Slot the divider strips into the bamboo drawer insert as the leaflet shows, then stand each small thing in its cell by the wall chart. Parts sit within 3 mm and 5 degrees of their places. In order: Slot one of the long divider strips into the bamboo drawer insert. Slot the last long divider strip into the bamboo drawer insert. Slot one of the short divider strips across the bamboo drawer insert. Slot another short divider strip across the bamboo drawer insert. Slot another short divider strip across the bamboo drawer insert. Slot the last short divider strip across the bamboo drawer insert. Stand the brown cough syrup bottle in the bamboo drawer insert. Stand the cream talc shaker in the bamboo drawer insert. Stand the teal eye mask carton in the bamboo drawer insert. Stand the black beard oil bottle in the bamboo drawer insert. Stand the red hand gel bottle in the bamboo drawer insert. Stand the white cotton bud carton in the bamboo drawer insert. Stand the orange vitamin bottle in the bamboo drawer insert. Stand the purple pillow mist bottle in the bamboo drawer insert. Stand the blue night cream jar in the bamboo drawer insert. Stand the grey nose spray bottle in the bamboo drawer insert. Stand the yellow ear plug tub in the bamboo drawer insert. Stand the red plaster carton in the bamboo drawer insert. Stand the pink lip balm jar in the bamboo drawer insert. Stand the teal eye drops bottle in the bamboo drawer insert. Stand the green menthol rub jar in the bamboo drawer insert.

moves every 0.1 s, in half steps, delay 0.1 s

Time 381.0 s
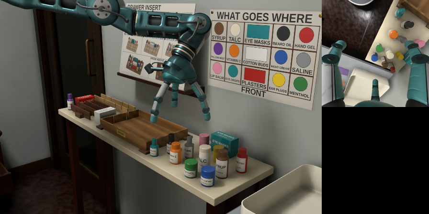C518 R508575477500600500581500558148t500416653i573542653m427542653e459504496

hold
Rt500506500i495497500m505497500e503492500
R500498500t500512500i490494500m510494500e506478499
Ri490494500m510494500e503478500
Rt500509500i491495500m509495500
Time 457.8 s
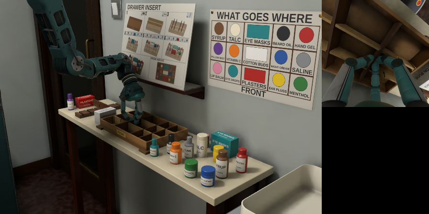C518 R468617577503600499436503577001t500488653i506503650m494503650e417550539

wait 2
Rt500512494i489494493m511494493
R504498497t500499500i499500500m501500500
Ri501500500m499500500
Rt500498500i501501500m499501500
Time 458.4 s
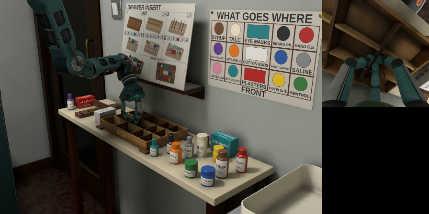C518 R468618577503600499436503577002t500487653i507504650m494504650e417550539

Ri502501499m498501499
R502496496t500498499i502501499m498501499
R501478498
R500460500t500498500i502501500m498501500
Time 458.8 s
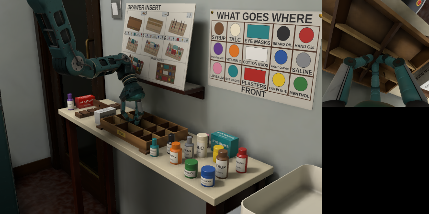C518 R468617577503600499436503577007t500485653i509505650m491505650e417550538

R494458506500494500500t500497500i505503501m495503501
R485468512500486500500i506503502m494503502
R472480524501476498500
R464486533504470497500
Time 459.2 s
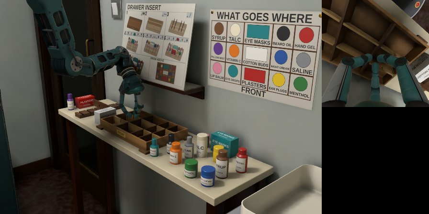C518 R467610578503600499432503574016t500482652i513508651m487507651e416550537

R460492538505464496500m498501501
R461494540503462495500
R461496543503464495500
R464496547503464495500
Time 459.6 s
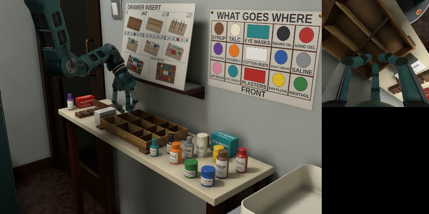C518 R459608585506600502417504555020t500481652i515509652m484509652e411551535

R463496548502462496500
R464496551502462496500
R465494554500464496500
R466496552501464494500
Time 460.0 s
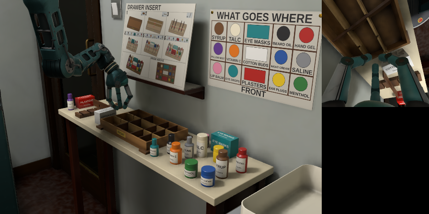C518 R451607596509600505405507531020t500481652i515509652m484509652e409551536

R467496555501464494500
R465496554501462494500
R465494554500462496500
R464494551500464496500
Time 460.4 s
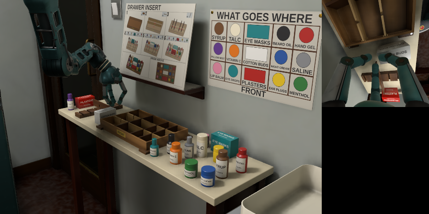C518 R444606607512599507401511505020t500481652i515509652m484509652e407551539

R464494551501464494500
R462496550499464493500
R461498547499464493500
R461498547499462493500
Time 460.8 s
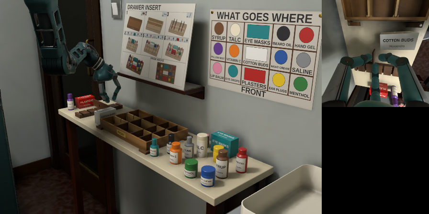C518 R436605618514599510403516479020t500481652i515509652m484509652e405550542

R462498546499462493500
R461500545499464493500
R463504544500466491500
R468508540499468493500
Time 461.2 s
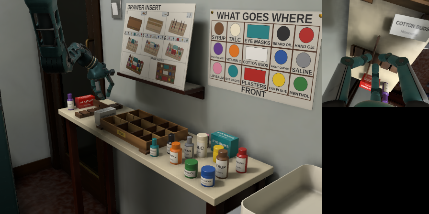C518 R428604627516598513414521454020t500481652i515509652m484509652e403549546

R477518531498476495500
R486524522499484497500
R494518511501492498500
hold
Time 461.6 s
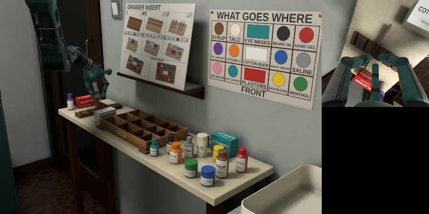C518 R423608634518597515424524439020t500481652i515509652m484509652e402547549

hold
hold
hold
hold
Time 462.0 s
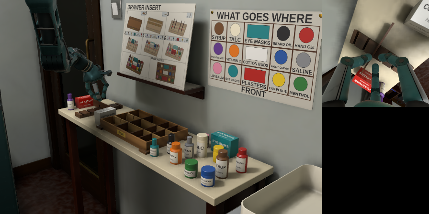C518 R423608634519597516425524438020t500481652i515509652m484509652e402547549

R505522503
R512542504
R511544506
R506532506500500500500
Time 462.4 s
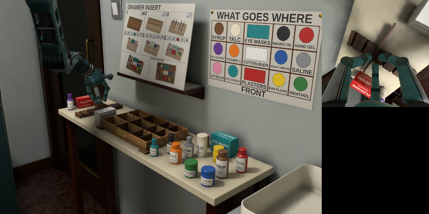C518 R424614635519597515425524438020t500481652i515509652m484509652e402547551

R503518504
hold
hold
Rt500502500i499499500m502499500
Rt500505500i497498500m504498500
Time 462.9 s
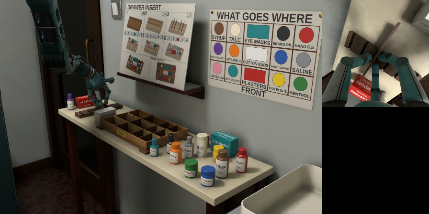C518 R425617636519597515425524438020t500481652i515509652m484509652e402546553

hold
Rt500505500i497498500m504498500
Rt500505500i497498500m504498500
Rt500505500i497498500m504498500
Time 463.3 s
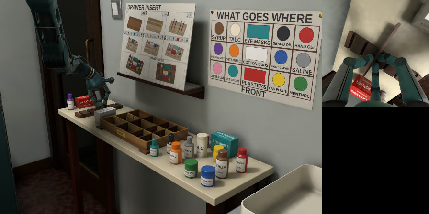C518 R425617636519597515425524438012t500486652i513507652m487507652e402546553

Rt500499500i496498500m505497500
Ri496498500m505497499
Rt500499499i495497500m506497499
Ri495497500m501499499
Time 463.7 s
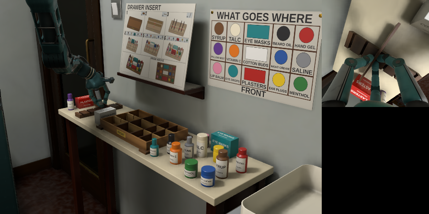C518 R425617636519597515425524438008t500485653i510506653m491505653e402546553

Ri495497499
Rt500507497i494497496m507496496
Rt500515493i485491489m517490490
Rt500522488i477486480m525486481
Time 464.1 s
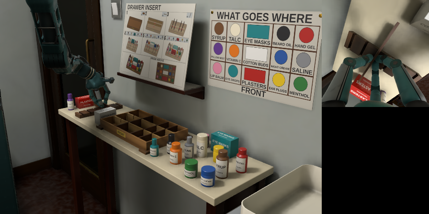C518 R425617636519597515425524438005t500485653i507504653m492505652e402546553

Rt500522487i475486480m525485480
hold
R500496500
R500480500
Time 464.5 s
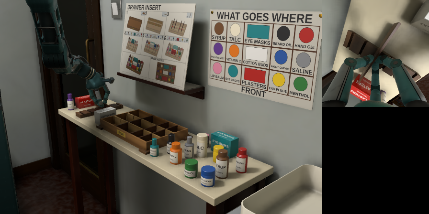C518 R425617636519597515425524438000t500487652i506503651m494503652e402546553

R501462498
R507448490500506500500
R512446481500514500500
R519452472501524503500
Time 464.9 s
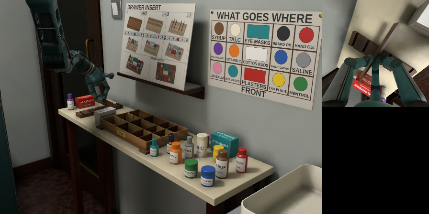C518 R425610635519597515424524440000t500487652i506503651m494503652e402547550

R526462464501530503500
R531476458500534504500
R532484456500536504500
R537490456499538506500
